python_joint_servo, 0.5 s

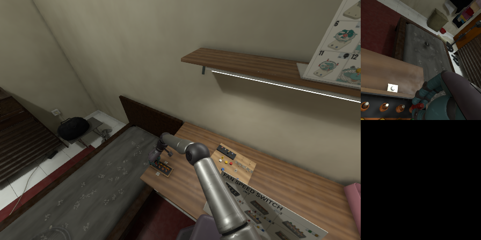R joints -52 86 20 40 18 63 -111, 281 578 44, 0 0 -100, -91 40 0, 4, tips 15 36 125, 24 54 125, 6 55 126, -10 42 57, -22 41 52. Torso joints 805. Base. Camera 12 201 895, 62 38 -69, 52 -85 0
arm.servo_j([-0.903, 1.500, 0.353, 0.701, 0.312, 1.106, -1.934])
arm.gripper.move(0.004)
arm.move_thumb(0.015, 0.036, 0.125)
arm.move_index(0.024, 0.054, 0.125)
arm.move_middle(0.006, 0.055, 0.126)
arm.move_ring(-0.010, 0.042, 0.057)
arm.move_little(-0.022, 0.041, 0.052)
torso.move(0.805)
base.move(0.000, 0.000, 0.000)

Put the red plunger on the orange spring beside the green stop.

arm.gripper.move(0.018)
arm.move_thumb(0.015, 0.028, 0.124)
arm.move_index(0.024, 0.063, 0.125)
arm.move_middle(0.006, 0.064, 0.125)
arm.move_ring(-0.010, 0.042, 0.059)
arm.move_little(-0.022, 0.040, 0.054)
